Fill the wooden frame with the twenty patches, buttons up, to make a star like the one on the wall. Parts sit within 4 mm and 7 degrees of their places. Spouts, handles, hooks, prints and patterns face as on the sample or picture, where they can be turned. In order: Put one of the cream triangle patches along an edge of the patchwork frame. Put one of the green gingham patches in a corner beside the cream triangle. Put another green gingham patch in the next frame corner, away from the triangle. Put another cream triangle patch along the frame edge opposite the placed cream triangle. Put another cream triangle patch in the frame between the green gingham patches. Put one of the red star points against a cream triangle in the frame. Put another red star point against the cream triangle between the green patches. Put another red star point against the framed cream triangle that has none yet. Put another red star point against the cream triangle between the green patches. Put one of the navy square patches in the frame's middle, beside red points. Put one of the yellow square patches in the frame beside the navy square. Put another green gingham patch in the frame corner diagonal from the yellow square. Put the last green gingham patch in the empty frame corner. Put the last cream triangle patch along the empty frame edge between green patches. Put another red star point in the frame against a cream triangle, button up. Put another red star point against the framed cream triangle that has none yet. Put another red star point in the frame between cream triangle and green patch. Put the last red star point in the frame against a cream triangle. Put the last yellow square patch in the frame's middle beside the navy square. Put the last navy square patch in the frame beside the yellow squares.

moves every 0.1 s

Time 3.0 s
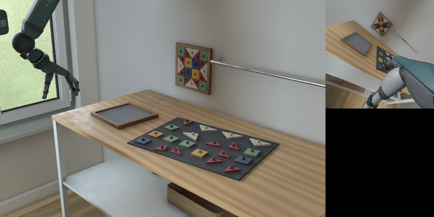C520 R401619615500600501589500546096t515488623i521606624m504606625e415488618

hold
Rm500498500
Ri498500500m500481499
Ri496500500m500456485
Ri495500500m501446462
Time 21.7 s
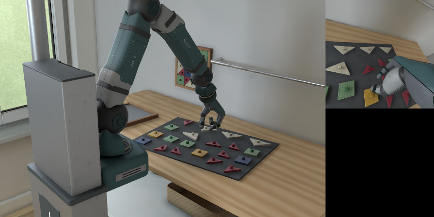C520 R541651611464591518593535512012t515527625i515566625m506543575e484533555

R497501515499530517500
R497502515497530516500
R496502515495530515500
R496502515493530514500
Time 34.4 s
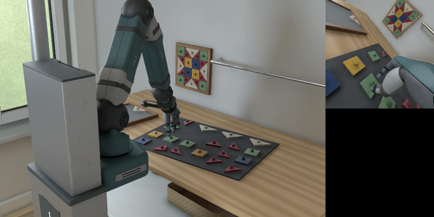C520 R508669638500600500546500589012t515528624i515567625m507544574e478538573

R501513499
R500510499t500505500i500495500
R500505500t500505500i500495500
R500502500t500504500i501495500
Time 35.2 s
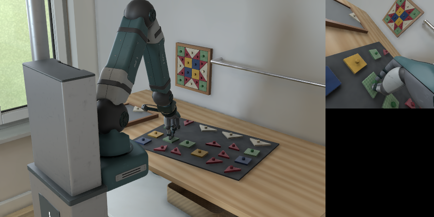C520 R508672638500600500547500588003t515531625i516555626m507544574e480540576

Rt500506498i500496498m500500498
Rm500500497
R500500500t501507499i501495499m500500497
R500493500m500500497
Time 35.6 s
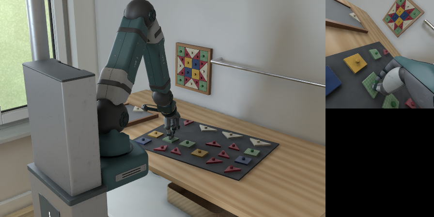C520 R508672638500600500547500588002t515533625i516555626m507544571e480540576

R499486503500499500500m500500497
R494479514500499501500
R489476528501499503500
R484478543501499505500
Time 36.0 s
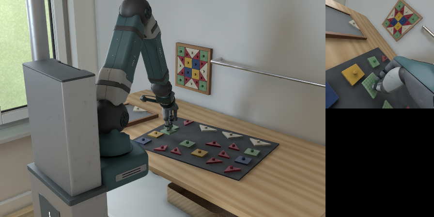C520 R505663646497600501546501589001t515533625i516555627m507544569e476538573

R480483552501500507500
R478488557500502508500
R477492559500503508500
R476495559501503508500
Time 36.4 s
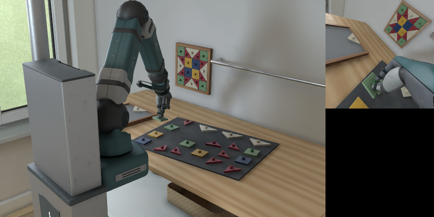C520 R496659669486599501547506588001t515533625i516555627m507544569e474542581

R476497559501504508500
R476499558500504508500
R477501558500505507500
R479504553501505506500
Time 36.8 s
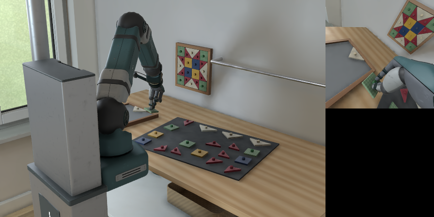C520 R487658693476597501552512585001t515533625i516555627m507544569e472552594

R482506546501504505500
R486506536500503504500
R490506526500502503500
R493507516
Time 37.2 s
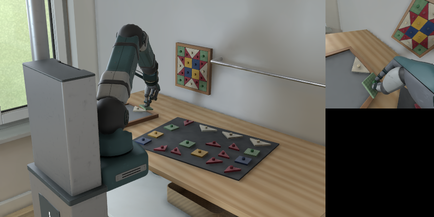C520 R481661707471596502554515583001t515533625i516555627m507544569e470564603

R496507509
R498505504
R500501501501500500500
hold
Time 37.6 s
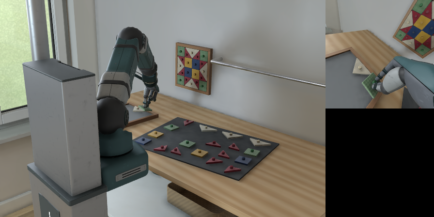C520 R480662709471596503554514583001t515533625i516555627m507544569e470567605

hold
R500500500
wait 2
R501505500500501501500
R502511500499502501500
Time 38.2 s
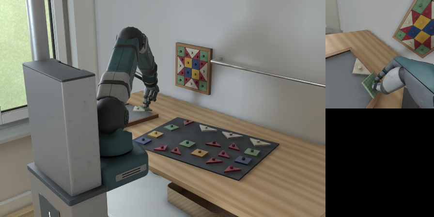C520 R480663709470595503555515583001t515533625i516555627m507544569e470567605

R502512500499502501500
R502510500
R503505501
R505503501500501500500
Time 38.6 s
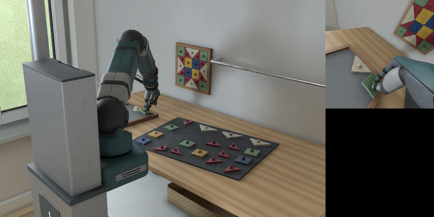C520 R481667709469595502556516581001t515533625i516555627m507544569e470569607

R505502501
R504502500
R502504500
R501505500t501505499i501496499
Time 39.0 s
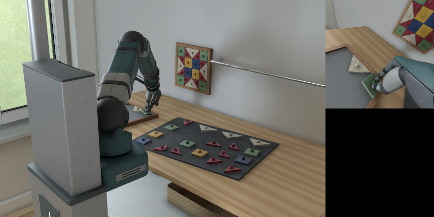C520 R483668709469595503557516581001t515533625i516555627m507544569e471570607

R501504500t500502500i500499500
Rt500499500i500501500
Rt500497500i500503500
Rt500495500i499509501
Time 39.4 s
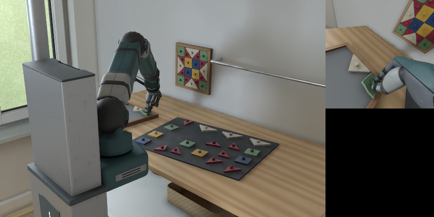C520 R483669709469595503557516581003t515531625i517555626m507544569e471571607

Rt499490499i498515499m500500503
Rt499493499i498514498m500500504
Rt500500499i499507498m500500504
Ri500501499
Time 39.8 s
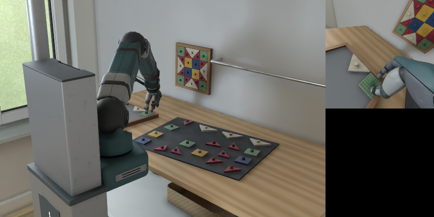C520 R483669709469595503557516581017t515523624i515568625m507544572e471571607

Rm500500502
Rt500502500
hold
hold
R500492499
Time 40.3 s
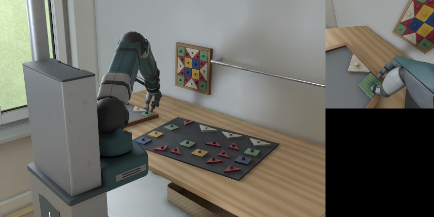C520 R483669709469595503557516581013t515527624i515567625m507544574e471571607

R502485497
R508481487501498498500
R517482474501496495500
R524485463501493492500
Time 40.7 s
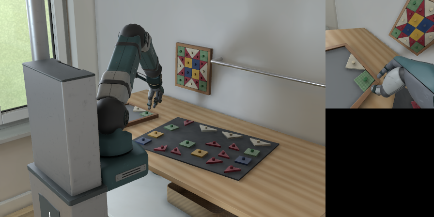C520 R488662702474597503554512583013t515527624i515567625m507544574e472563603

R528490456501491490500
R530495453500490489500
R530497453500490488500
R528500456500491489500
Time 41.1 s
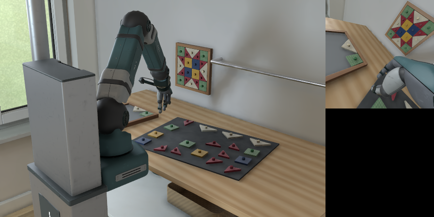C520 R500660683490599502543503590013t515527624i515567625m507544574e475551592

R525502462499493490500
R520503470499495493500
R515504478499497495500
R510505486499499497500
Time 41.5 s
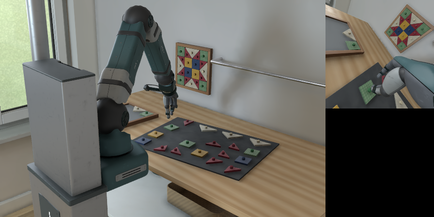C520 R508661671499600501538500593013t515527624i515567625m507544574e478546586

R507506491
R504504495
hold
hold
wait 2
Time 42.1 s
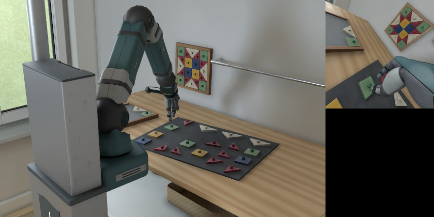C520 R509663670500600500538500593013t515527624i515567625m507544574e478546585

R501508500
R501516500
R501519500
R501517500t500504500i500496500
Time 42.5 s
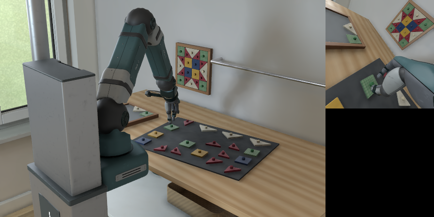C520 R509668670500600500538500593013t515527624i515567625m507544574e480549588

R500514499
R500510500t500504500i500496500
R500505500t500504500i500496500
Rt500504500i500496500
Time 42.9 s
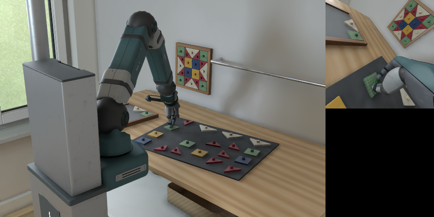C520 R509672670500600500538500593006t515532624i515562625m507544574e480551590

Rt500504500i501495500
Rt500499500i501495500
Ri501495500
Ri501495500
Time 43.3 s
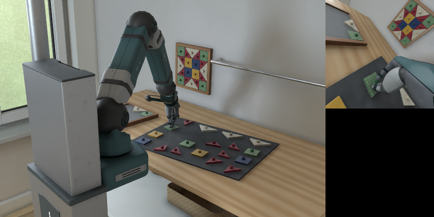C520 R509672670500600500538500593003t515532625i516557626m507544574e480551590

Ri501494500
Rt500505499i500497499m500500499
R500500499t500507498i500498498m500500497
R500494499t500509498i500496498
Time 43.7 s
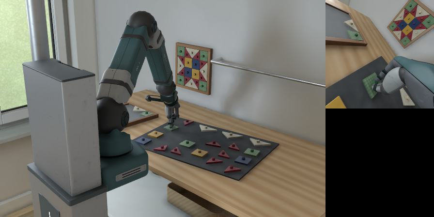C520 R509672670500600500538500592002t515532624i516554626m507544573e480551590

R497486500i501495498m500500497
R487479504500499501500t501506499m500500497
R474477507500499503500
R459480511500500506500
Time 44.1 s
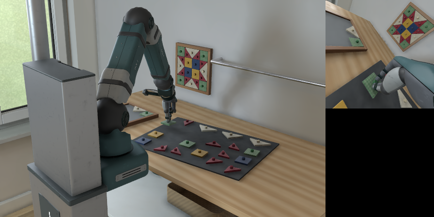C520 R504665671498600500537501593001t514533624i516555626m507544569e477547587

R449484513500501508500
R444490515500501509500
R442493516500501509500
R442497516499501509500
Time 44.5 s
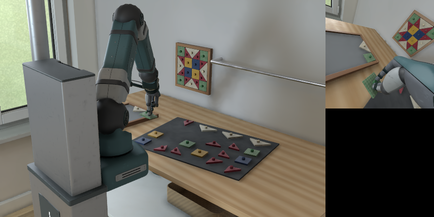C520 R482660677486599500538505592001t514533624i516555626m507544569e469545587

R442499515499501509500
R447502514499501508500
R454503512499501507500
R464505509499501505500
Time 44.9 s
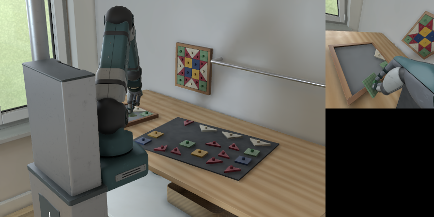C520 R461660683476597499539511592001t514533624i516555626m507544569e461547590

R474505506499500503500
R483505504500500502500
R489506503
R494504501
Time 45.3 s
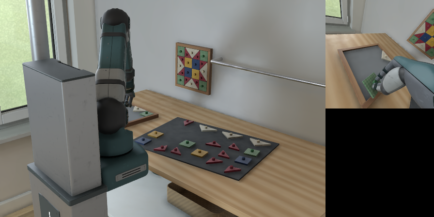C520 R453662685472596498538513591001t514533624i516555626m507544569e458549593

R497502500500499500500
hold
R500500500500500500500
hold
hold
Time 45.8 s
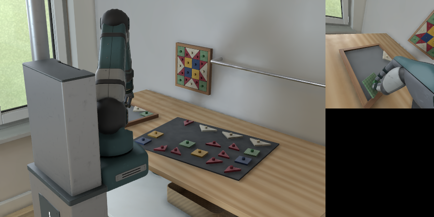C520 R452663685472596498538513592001t514533624i516555626m507544569e458550593

R502502500498504502500
R502506501497508505500t503506499m500500499
R502508501496510506500
R502507501496510505500
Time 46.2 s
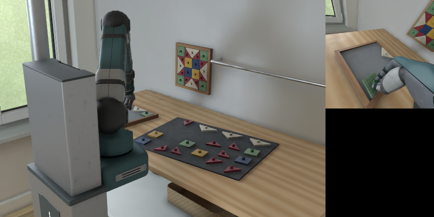C520 R452665685466594497547519586001t516533625i516555626m507544568e458551595

R502506501498506503500
R501506500
R501504498t500505499
R500502497500500500500
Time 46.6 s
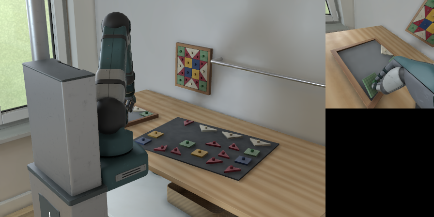C520 R453667685464593498549521584001t516533625i516555626m507544568e459553596

R500501497
R500502497
R501504498
R501506499t500505499i500495499
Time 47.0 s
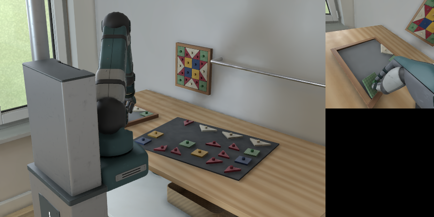C520 R453668684464593498549521584001t515533625i516555626m507544568e459553596

R500505499t500502500i500498500
Rt500499500i500501500
R500500500t501497500i500504500
Rt501495499i500505499
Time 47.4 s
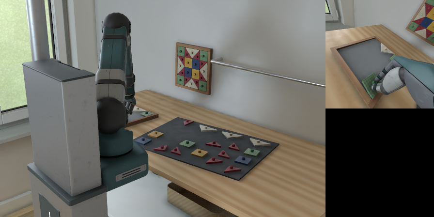C520 R453669684464593497549521584004t515530625i516555627m507544568e459553596

Rt500491499i499510498m500500503
Rt500494499i499513498m500500504
Rt500499500i499508500m500499504
Rm499500502
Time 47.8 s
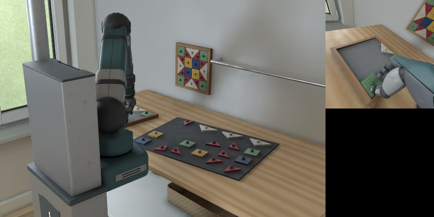C520 R453669684464593497549521584015t515525624i515567625m507543572e459553596

Rt500503500i500499500m499500502
hold
hold
Rm500500501
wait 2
R501492499
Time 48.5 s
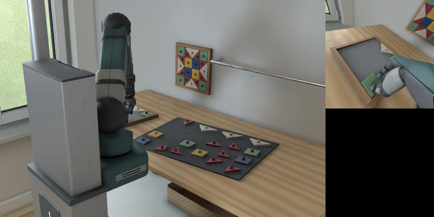C520 R453669684464593497549521584012t515527624i515566625m506543574e459553596

R504484498500501500500
R518481492500502499500
R535483486500504498500
R551485480501506497500
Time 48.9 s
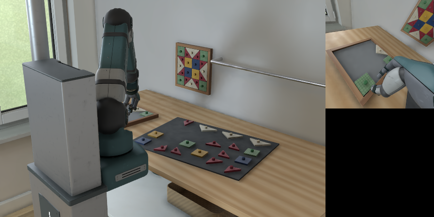C520 R460663681465594499552520583012t515527624i515566625m506543574e461548591

R559488477501506497500
R563491475501506496500
R564493475501506495500
R565495474500506495500
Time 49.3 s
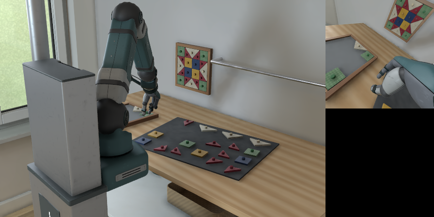C520 R484659671470595504560516578012t515527624i515566625m506543574e470543584

R565496474500506495500
R566496474500506495500
R565497474500506495500
R565498474499506495500
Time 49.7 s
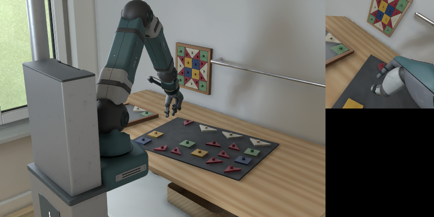C520 R511657661478597506568511572012t515527624i515566625m506543574e478541578

R566499474499506495500
R566499474499506495500
R565500474499506495500
R565500473499506494500
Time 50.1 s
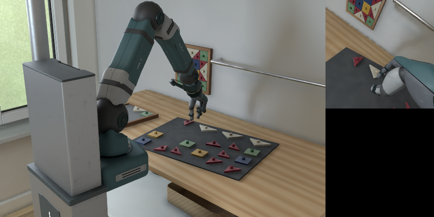C520 R537657651485599506575508566012t515527624i515566625m506543574e488542574

R565501474498505494500
R565502474498505495500
R565502474498505495500
R565503473498504495500
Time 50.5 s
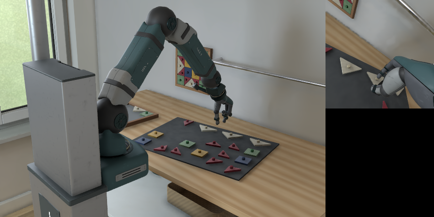C520 R563657640492600504580504560012t515527624i515566625m506543574e498547572

R564504474498504495500
R559505476498503495500
R553506478498503496500
R542506483498503497500
